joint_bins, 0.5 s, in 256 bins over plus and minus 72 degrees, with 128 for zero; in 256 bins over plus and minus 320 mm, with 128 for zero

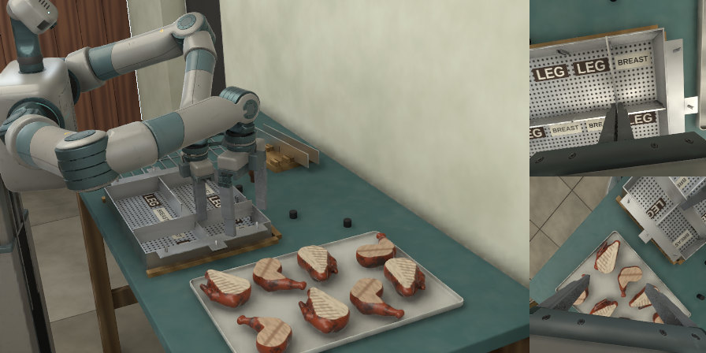R joints 114 65 -106 102 -79 94 -110, 560 -452 199, 0 0 -100, 56 83 0, 128. L joints 109 -8 -115 101 -74 61 119, 457 -148 63, 0 0 -100, 32 -95 0, 2. Torso joints 770. Base. Camera 491 -1890 929, 7 91 -40, 99 -10 -5

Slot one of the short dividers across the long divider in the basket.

128 128 128 128 128 128 128 255 127 128 127 128 127 127 128 0 128 128 128 128
